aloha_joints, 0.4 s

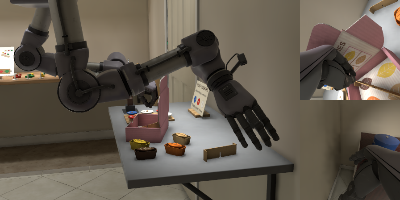R joints 0 2 112 141 87 -80, 479 -304 991, 50 -7 -86, -11 -99 2, 96, tips 15 -12 123, 26 105 124, 5 106 125, -16 106 122, -40 102 103. L joints -32 9 115 -11 -40 -6, 323 357 916, 14 37 -92, -97 22 -6, 0, tips 15 -43 123, 21 -53 125, 5 -51 124, -12 -42 57, -28 -39 52. Torso joints 624. Base. Camera 93 -1047 1247, 16 96 -21, 98 -17 -3
[-0.551, 0.161, 2.007, -0.199, -0.702, -0.106, 0.00, 0.015, -0.043, 0.123, 0.021, -0.053, 0.125, 0.005, -0.051, 0.124, -0.012, -0.042, 0.057, -0.028, -0.039, 0.052, -0.005, 0.034, 1.956, 2.458, 1.525, -1.393, 1.00, 0.015, -0.012, 0.123, 0.026, 0.105, 0.124, 0.005, 0.106, 0.125, -0.016, 0.106, 0.122, -0.040, 0.102, 0.103, 0.624, 0.000, 0.000, 0.000]

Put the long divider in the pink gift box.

[-0.504, 0.158, 1.887, -0.180, -0.673, -0.099, 0.00, 0.016, -0.049, 0.121, 0.021, -0.049, 0.123, 0.005, -0.049, 0.123, -0.012, -0.043, 0.057, -0.027, -0.039, 0.052, -0.005, 0.035, 1.956, 2.458, 1.525, -1.393, 1.00, 0.015, -0.012, 0.123, 0.026, 0.105, 0.124, 0.005, 0.106, 0.125, -0.016, 0.106, 0.122, -0.040, 0.102, 0.103, 0.624, 0.000, 0.000, 0.000]
